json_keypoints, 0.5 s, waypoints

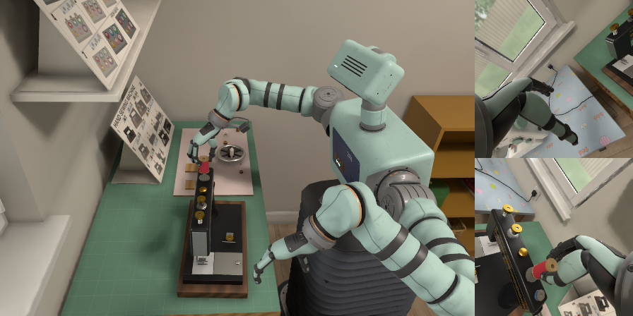R 522 -77 305, 0 0 -100, 97 26 0, 22, tips 13 20 105, 20 54 105, 6 56 106. L 413 363 343, 0 0 -100, -100 0 0, 81, tips 13 10 103, 18 -89 104, 3 -90 105. Base. Camera 604 809 966, -16 -79 -59, -98 18 3
{"right": {"points": [521.6, -76.3, 425.3, 501.2, -82.0, 305.4, 541.8, -71.3, 305.3], "thumb": [13.0, 20.5, 104.5], "index": [20.4, 54.2, 105.1], "middle": [5.7, 55.9, 105.7]}, "left": {"points": [414.0, 363.2, 462.8, 363.2, 362.9, 343.0, 463.8, 363.0, 342.6], "thumb": [12.7, 10.3, 103.3], "index": [17.8, -89.0, 104.3], "middle": [3.4, -89.5, 105.2]}, "base": [0.0, 0.0, 0.000]}

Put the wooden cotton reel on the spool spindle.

{"right": {"points": [521.6, -75.9, 400.6, 508.6, -79.7, 280.7, 534.4, -72.8, 280.6], "thumb": [13.1, 31.3, 102.2], "index": [19.4, 51.2, 104.1], "middle": [4.7, 48.9, 102.7]}, "left": {"points": [414.0, 363.2, 462.7, 363.3, 363.1, 342.9, 463.9, 363.2, 342.5]}, "base": [-0.1, 0.0, 0.000]}
